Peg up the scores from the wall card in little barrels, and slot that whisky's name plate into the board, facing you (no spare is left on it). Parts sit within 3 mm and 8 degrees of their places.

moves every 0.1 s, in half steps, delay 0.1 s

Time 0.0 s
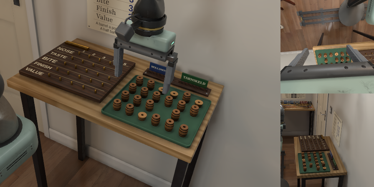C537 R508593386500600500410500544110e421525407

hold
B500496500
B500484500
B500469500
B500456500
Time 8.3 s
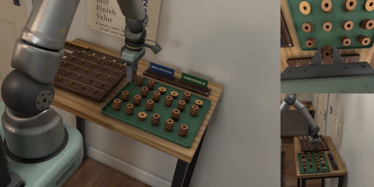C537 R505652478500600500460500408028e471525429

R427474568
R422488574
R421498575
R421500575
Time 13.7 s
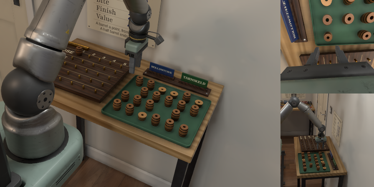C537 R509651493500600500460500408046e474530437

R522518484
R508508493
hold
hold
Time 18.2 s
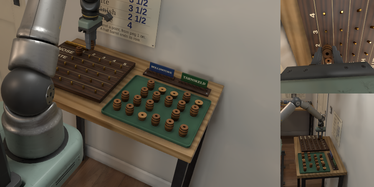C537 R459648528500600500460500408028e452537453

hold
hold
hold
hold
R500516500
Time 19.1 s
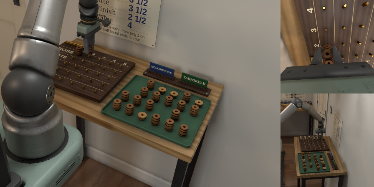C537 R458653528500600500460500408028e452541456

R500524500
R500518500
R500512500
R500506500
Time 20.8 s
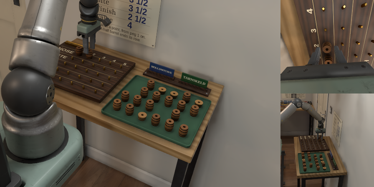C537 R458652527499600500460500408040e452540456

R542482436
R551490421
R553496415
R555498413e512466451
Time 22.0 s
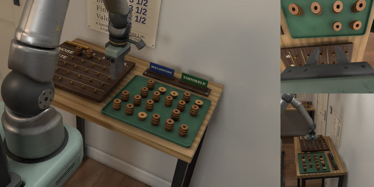C537 R492649475500600500460500409046e464521425

R538524441
R526522460
R514518478
hold
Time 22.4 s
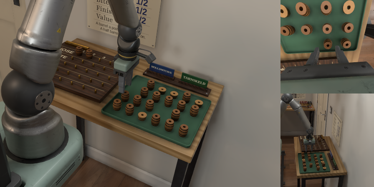C537 R499654463500600500460499409046e469521422

R500502497
hold
R500500500
R500508500
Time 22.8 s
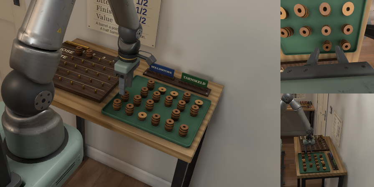C537 R500655463500600499460499409046e470521422

R500526500
R501536498
R501536498
R500528500
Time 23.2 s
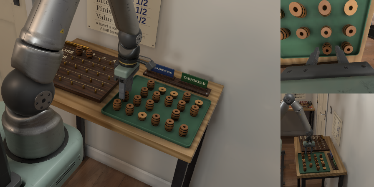C537 R500660463500600499460499409046e472523425

R499518502
hold
R500502500
hold
hold
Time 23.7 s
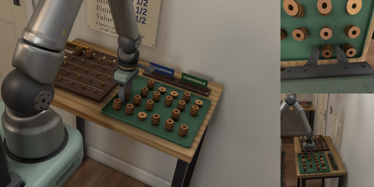C537 R500663463500600499460499409046e474525428

hold
R500500500500500500460
R500500500500500500460
R500500500500500500460
R500500500500500500490
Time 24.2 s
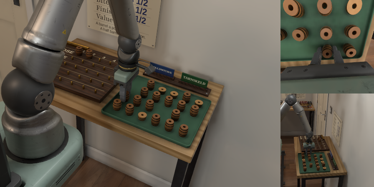C537 R500664463500600499460499409028e474525428

R500490500500500500490
R500476500500500500490
R499458502
R497444508
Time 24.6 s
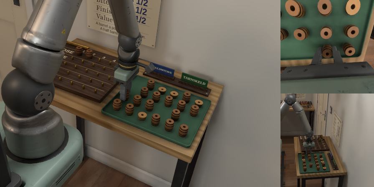C537 R500661463500600499460499409028e473524427

R489440524
R476444547
R466456570
R458474584
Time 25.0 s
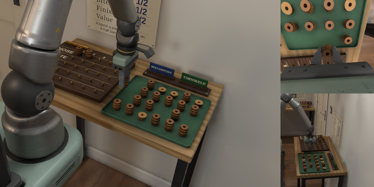C537 R497649468500600500460500409028e466519421

R456490590
R456498592e484520551
R453500593
R453500593
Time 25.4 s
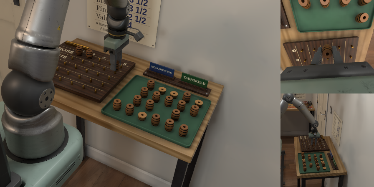C537 R488645487500600499460499409028e463522429

R454500591
R454504591
R457508588
R461510579
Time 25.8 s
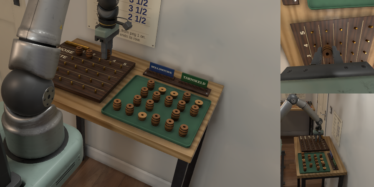C537 R477645508500600499460499409028e459529441

R469512562
R478512544
R488508526
hold
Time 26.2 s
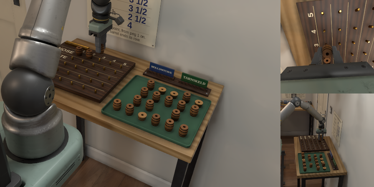C537 R471648521500600499460499409028e457536450

hold
hold
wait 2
R501502498
hold
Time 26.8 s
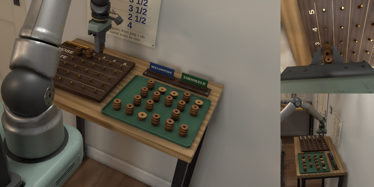C537 R470648523500600499460499409028e457536451

hold
hold
R498514499
R498530499
R499534502
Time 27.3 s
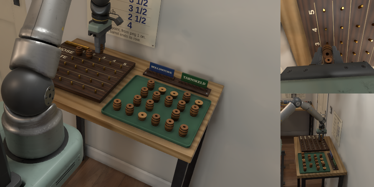C537 R470650523500600499460499409028e457537452

R499528502
R500524500
R500524500
R500518500
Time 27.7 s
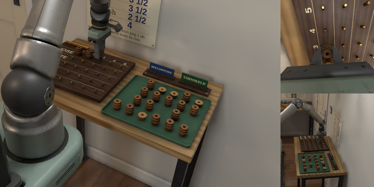C537 R469656523500600499460499409028e458540454

R500512500
R500506500
hold
hold
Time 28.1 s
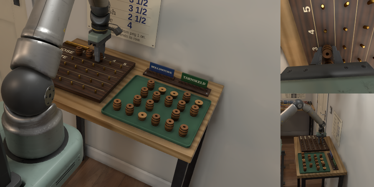C537 R469659523500600499460499409028e458541456

R500500500501500498512
hold
hold
hold
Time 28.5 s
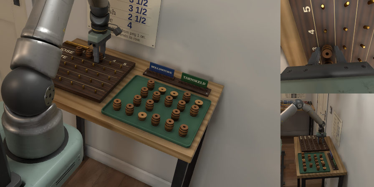C537 R469659523500600500460500409040e458541456

R500498500
R500488500
R500474500
R504460498
R509454495500500500506
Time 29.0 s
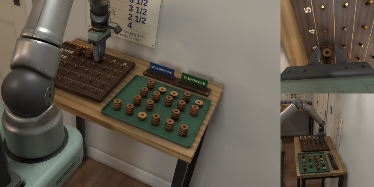C537 R469657523500600500460500409040e458540454

R530464478
R552478462
R572488450
R580494443e530482468
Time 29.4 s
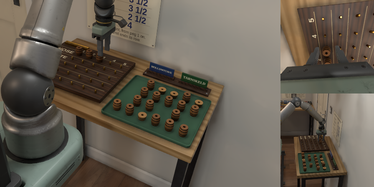C537 R476649518501600500460500409046e460535448

R584496441e532484469
R582500440e533488470
R585500439e536490470
R585500439e538492471
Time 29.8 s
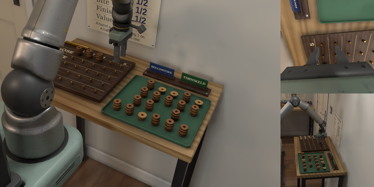C537 R494648505500600500460500409046e467531441

R585506439e538496474
R581512441e537502478
R576518445e538506484
R567522453500500500500e537510488
